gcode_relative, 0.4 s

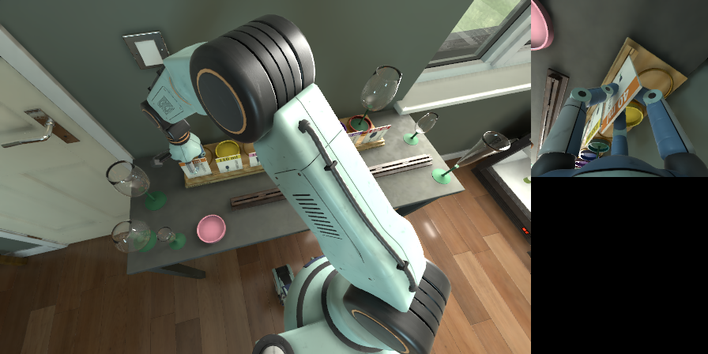R 445 335 102, -2 0 -100, 100 0 -2, 0, tips 0 -9 145, 5 3 145, -4 3 146. Base. Head -14 62. Camera 34 195 717, 45 -11 -88, -24 -97 0

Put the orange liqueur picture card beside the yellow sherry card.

G91 G1 X-0.1 Y-0.1 Z-8.3 A0.0 B0.0 C0.0 S46.0
